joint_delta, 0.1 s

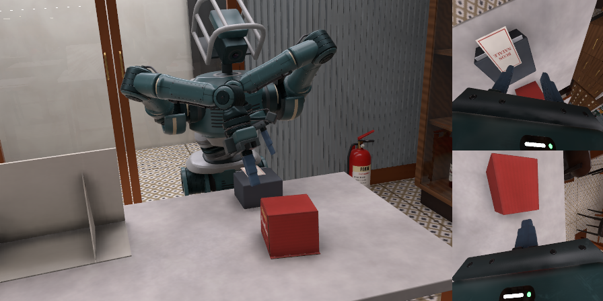R joints 120 21 -117 74 -74 61 138, 625 -99 164, 43 13 -89, 90 0 44, 0. L joints 129 3 -107 107 -74 87 62, 376 4 134, 35 30 -89, 47 77 44, 56. Torso joints 254. Base. Camera 1556 -385 571, -92 22 -32, 25 97 -6

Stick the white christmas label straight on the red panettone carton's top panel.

L509460533544488527381500 B500500500
